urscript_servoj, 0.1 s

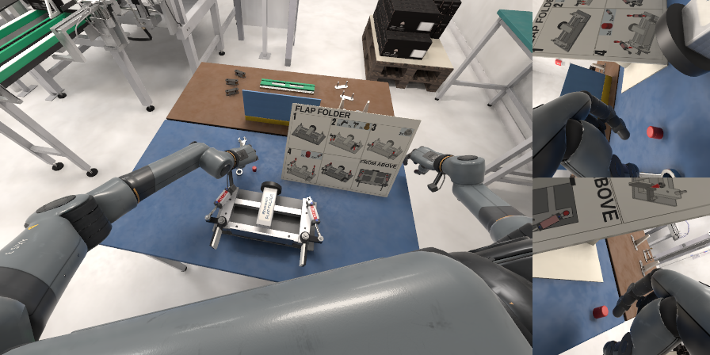R joints -1 57 -14 43 -45 27 69, 466 -679 62, 19 -34 -92, 95 29 9, 18, tips 17 22 124, 26 70 125, 6 44 75, -13 40 67. L joints 49 26 -70 61 -125 16 150, 621 -39 70, 49 6 -87, -31 94 -11, 18, tips 17 -23 124, 26 -70 125, 6 -44 75, -13 -40 66. Torso joints 855. Base. Head -12 58. Camera 118 -15 745, 52 -11 -85, -21 -98 0
servoj([-0.0250, 1.0031, -0.2434, 0.7512, -0.7802, 0.4665, 1.2125]) # right
rq_move(207) # right
set_thumb([0.017, 0.022, 0.124]) # right
set_index([0.026, 0.070, 0.125]) # right
set_middle([0.006, 0.044, 0.075]) # right
set_ring([-0.013, 0.040, 0.067]) # right
servoj([0.8570, 0.4604, -1.2200, 1.0591, -2.1898, 0.2866, 2.6155]) # left
rq_move(207) # left
set_thumb([0.017, -0.023, 0.124]) # left
set_index([0.026, -0.070, 0.125]) # left
set_middle([0.006, -0.044, 0.075]) # left
set_ring([-0.013, -0.040, 0.066]) # left
set_torso([0.855])
set_base([0.000, 0.000, 0.0000])
set_head([-0.2104, 1.0124])

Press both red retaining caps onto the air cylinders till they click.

servoj([0.1014, 0.9722, -0.2967, 0.6272, -0.7923, 0.4876, 1.1994]) # right
rq_move(206) # right
servoj([0.7770, 0.3458, -1.0656, 1.0019, -2.3410, 0.3465, 2.5979]) # left
set_base([0.000, 0.000, -0.0003])
